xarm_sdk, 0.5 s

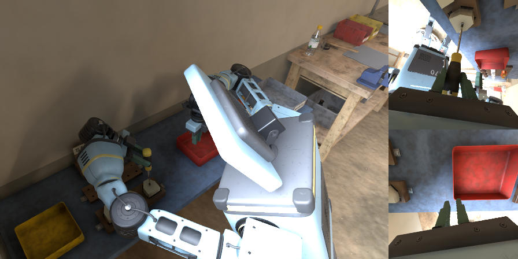R 361 -220 155, 0 0 -100, -30 -95 0, 15. L 481 2 219, -73 -28 -62, 36 -93 0, 33. Base. Camera 167 576 973, 19 -71 -68, -95 -32 7
right.set_servo_cartesian([361.2, -220.0, 155.2, -179.9, -0.1, -17.7])
right.set_gripper_position(118)
left.set_servo_cartesian([480.6, 1.7, 218.6, 179.7, 51.4, 21.0])
left.set_gripper_position(252)
base.move(0.0, 0.0, 0.0)

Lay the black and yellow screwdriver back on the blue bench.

right.set_servo_cartesian([361.5, -220.1, 155.0, -180.0, -0.1, -17.7])
left.set_servo_cartesian([476.6, 1.5, 262.2, 180.0, 51.2, 25.5])
left.set_gripper_position(1)
base.move(0.0, -0.2, 0.0)
